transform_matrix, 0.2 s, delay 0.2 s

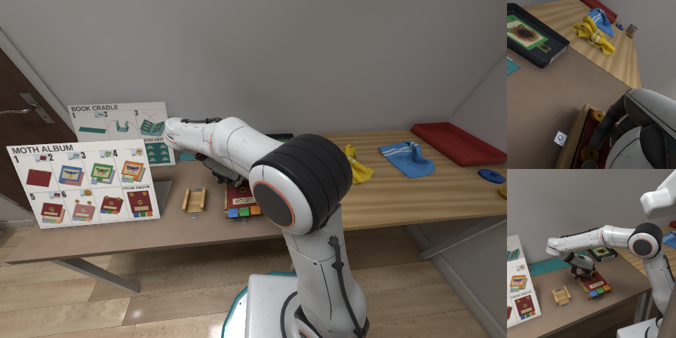R 475 272 58, 2 1 -100, 7 -100 -1, 8, tips 24 46 154, 25 87 156, 9 62 90, -14 59 81, -31 58 73. Base. Camera 22 163 594, 71 4 -70, 6 -100 0
matrix: 0.997 0.068 0.024 0.475 0.067 -0.998 0.007 0.272 0.025 -0.006 -1.000 0.058; gripper: 0.008; thumb: 0.024 0.046 0.154; index: 0.025 0.087 0.156; middle: 0.009 0.062 0.090; ring: -0.014 0.059 0.081; little: -0.031 0.058 0.073
base: 0.000 0.000 0.000

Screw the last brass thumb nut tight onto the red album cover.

matrix: 0.915 -0.404 0.012 0.476 -0.404 -0.915 0.002 0.275 0.010 -0.006 -1.000 0.056; thumb: 0.024 0.045 0.154; index: 0.025 0.088 0.156; middle: 0.009 0.063 0.091; ring: -0.013 0.059 0.081; little: -0.031 0.058 0.074
